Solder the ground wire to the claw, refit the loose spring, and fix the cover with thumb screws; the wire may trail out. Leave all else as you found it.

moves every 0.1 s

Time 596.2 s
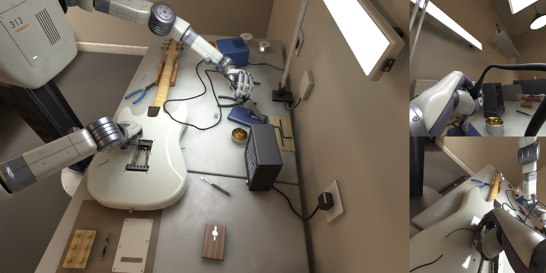C552 R435665368500600500508500600000t517540606i520550607m507544565r490543558l479541552e375603292 L532648412496533406449580530000t516459622i521451624m506452623r487440621l471451609e458614486

hold
L494494504t505462477l506503498
L488488508
L482481512e498476547
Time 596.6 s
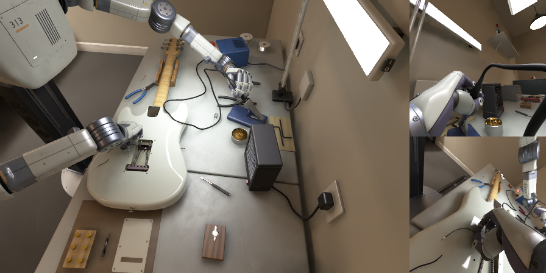C552 R435665368500600500508500600000t517540606i520550607m507544565r490543558l479541552e375603292 L530646413495533406449580531000t516459622i521451624m506452624r487440621l471450609e458611492

L478479513l507503498
L474474515
L470471517
L469466515501502502500r501508497l507501499
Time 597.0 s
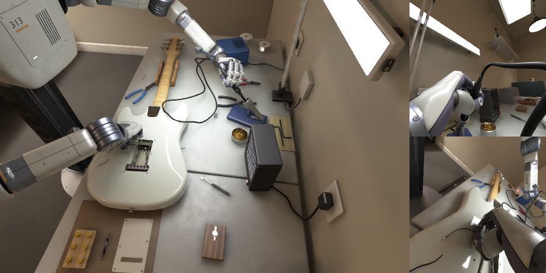C552 R435665368500600500508500600000t517540606i520550607m507544565r490543558l479541552e375603292 L521637419496533406448580530000t516459622i521450624m506452624r487441621l472451608e455602510

L469462511502503504500
L472456500504506507500
L475452492505508510500m499508496l505500499
L478448483506511513500e500457509
